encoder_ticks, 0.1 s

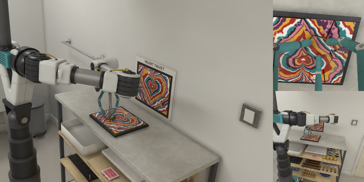R joints 85 60 -95 135 81 -85 21, 430 -204 44, 0 1 -100, 57 82 1, 39, tips 0 -24 199, 23 13 199, -23 14 200. Torso joints 386. Base. Camera -524 -1295 792, 68 63 -38, 70 -71 6
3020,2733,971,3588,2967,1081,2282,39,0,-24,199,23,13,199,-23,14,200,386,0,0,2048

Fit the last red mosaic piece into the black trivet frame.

3012,2732,966,3585,2957,1087,2279,24,0,-14,197,9,5,195,-8,4,196,386,0,0,2048
